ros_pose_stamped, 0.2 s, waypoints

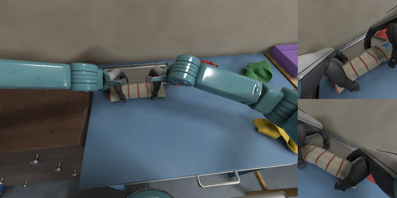R 548 -56 823, 0 31 -95, 100 -2 -1, 84, tips 15 -3 124, 22 96 125, 4 96 126. L 549 54 821, -1 -31 -95, -100 2 0, 84, tips 15 3 124, 21 -96 126, 4 -96 125. Base. Head -6 54. Camera 179 -7 1261, 58 -6 -81, -10 -99 0
right_pose: {position: {x: 0.5484, y: -0.0563, z: 0.8226}, orientation: {x: -0.705, y: -0.691, z: -0.111, w: 0.113}}
right_gripper: {position: 0.0836}
right_thumb: {thumb_x: 0.0150, thumb_y: -0.0028, thumb_z: 0.1241}
right_index: {index_x: 0.0215, index_y: 0.0958, index_z: 0.1252}
right_middle: {middle_x: 0.0038, middle_y: 0.0959, middle_z: 0.1256}
left_pose: {position: {x: 0.5488, y: 0.0540, z: 0.8213}, orientation: {x: 0.690, y: -0.706, z: 0.110, w: 0.113}}
left_gripper: {position: 0.0840}
left_thumb: {thumb_x: 0.0152, thumb_y: 0.0027, thumb_z: 0.1242}
left_index: {index_x: 0.0212, index_y: -0.0961, index_z: 0.1255}
left_middle: {middle_x: 0.0043, middle_y: -0.0964, middle_z: 0.1250}
base: {forward: 0.0000, left: 0.0000, turn_left: 0.000}
head: {pan: -0.100, tilt: 0.948}

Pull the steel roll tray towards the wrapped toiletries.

right_pose: {position: {x: 0.5423, y: -0.0567, z: 0.8216}, orientation: {x: -0.706, y: -0.690, z: -0.104, w: 0.116}}
right_gripper: {position: 0.0843}
right_thumb: {thumb_x: 0.0152, thumb_y: -0.0030, thumb_z: 0.1239}
right_index: {index_x: 0.0214, index_y: 0.0960, index_z: 0.1252}
right_middle: {middle_x: 0.0033, middle_y: 0.0957, middle_z: 0.1256}
left_pose: {position: {x: 0.5427, y: 0.0537, z: 0.8213}, orientation: {x: 0.691, y: -0.706, z: 0.105, w: 0.115}}
left_thumb: {thumb_x: 0.0152, thumb_y: 0.0028, thumb_z: 0.1242}
left_index: {index_x: 0.0212, index_y: -0.0964, index_z: 0.1249}
left_middle: {middle_x: 0.0044, middle_y: -0.0965, middle_z: 0.1249}
base: {forward: -0.0001, left: 0.0000, turn_left: 0.000}
head: {pan: -0.096, tilt: 0.948}
